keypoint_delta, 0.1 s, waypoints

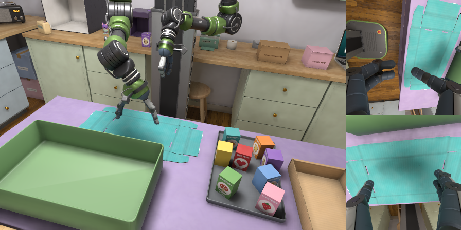R -102 477 671, 0 100 0, -97 0 23, 126, tips 0 -74 146, 12 73 147, -12 73 147. L -13 401 872, -3 99 -14, -23 -14 -96, 29, tips 0 24 130, 12 -23 130, -12 -23 130. Base. Camera 577, 3 57 82, 100 -6 0

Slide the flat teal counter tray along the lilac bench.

R500527500500500502499500500t500499500i500501500m500501500 L500527500500500501499500501t500500500i500500500m500500500 B500500500
